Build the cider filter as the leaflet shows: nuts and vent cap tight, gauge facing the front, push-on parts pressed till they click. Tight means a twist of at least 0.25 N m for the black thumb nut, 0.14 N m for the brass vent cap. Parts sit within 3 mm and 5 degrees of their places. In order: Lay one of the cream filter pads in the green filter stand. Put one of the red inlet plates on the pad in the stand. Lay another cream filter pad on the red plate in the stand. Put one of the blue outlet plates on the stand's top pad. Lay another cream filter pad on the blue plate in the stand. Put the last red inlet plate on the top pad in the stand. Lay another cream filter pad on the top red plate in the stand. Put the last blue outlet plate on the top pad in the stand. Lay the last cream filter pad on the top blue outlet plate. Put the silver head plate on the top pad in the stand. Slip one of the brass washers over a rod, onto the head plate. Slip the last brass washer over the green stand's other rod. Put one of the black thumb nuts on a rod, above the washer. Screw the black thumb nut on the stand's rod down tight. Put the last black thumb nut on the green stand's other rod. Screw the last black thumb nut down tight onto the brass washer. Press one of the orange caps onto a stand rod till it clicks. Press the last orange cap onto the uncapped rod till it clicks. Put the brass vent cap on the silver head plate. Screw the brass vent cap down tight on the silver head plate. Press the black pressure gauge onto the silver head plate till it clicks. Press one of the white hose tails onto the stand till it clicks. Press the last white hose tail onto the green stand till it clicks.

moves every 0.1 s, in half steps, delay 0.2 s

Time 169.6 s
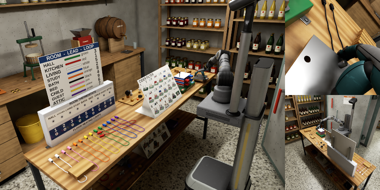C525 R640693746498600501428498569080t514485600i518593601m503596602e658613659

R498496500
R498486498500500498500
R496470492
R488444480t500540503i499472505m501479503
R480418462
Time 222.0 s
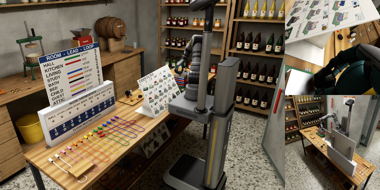C525 R581658699501600499410500455034t514514605i520560605m505560606e602579643

Rt499491500i500511500m500512500
Rt499494500
hold
Ri500502500
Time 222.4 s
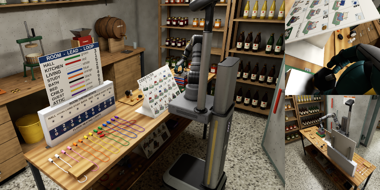C525 R581658699501600498410500455052t513506605i520570606m505571606e602579643

Ri500501500
R496500490
R488500464
R475500446
R455500448
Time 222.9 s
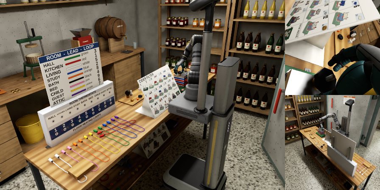C525 R580658697501600498410500455054t513506605i520572605m505572606e602579641

R440500469
R436502503t500506500
R448500535t496509500
R473502560t491509501
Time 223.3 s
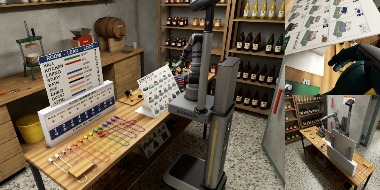C525 R573658690501600498410500456060t521500604i520572605m505572606e599576636

R505502568t486505501
R541504550t487498500
R560502521t492494499
R560502483t496492499
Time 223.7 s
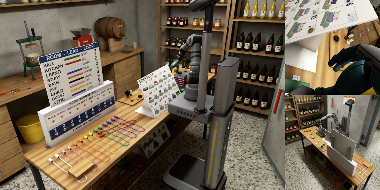C525 R571658699501600498410500456045t511514605i520572605m505572606e600580643

R538500456t500493500
R509500442t504494500
R477498446t508498501
R448500465t510503501
